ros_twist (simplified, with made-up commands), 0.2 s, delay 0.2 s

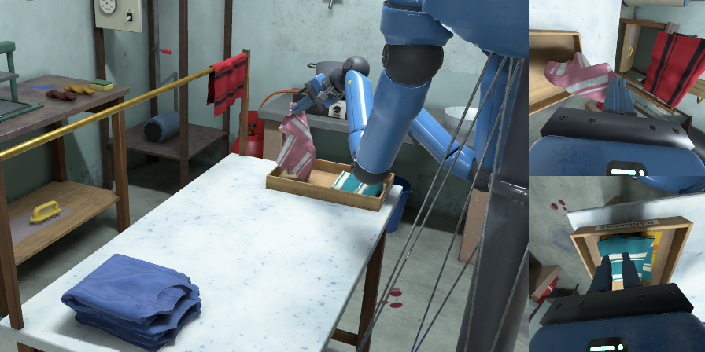R 371 -207 94, 18 -5 -98, -40 91 -12, 22. L 579 -46 260, 74 19 -65, 63 17 76, 2. Base. Camera -500 1269 759, 62 -68 -39, -72 -69 5

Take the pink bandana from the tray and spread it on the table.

right_twist: {linear: {x: 0.000, y: 0.000, z: 0.000}, angular: {x: 0.00, y: 0.00, z: 0.00}}
right_gripper: {position: 0.022}
left_twist: {linear: {x: 0.007, y: 0.035, z: 0.124}, angular: {x: 0.09, y: -0.41, z: -0.20}}
left_gripper: {position: 0.000}
cmd_vel: {linear: {x: 0.000, y: 0.000}, angular: {z: 0.00}}
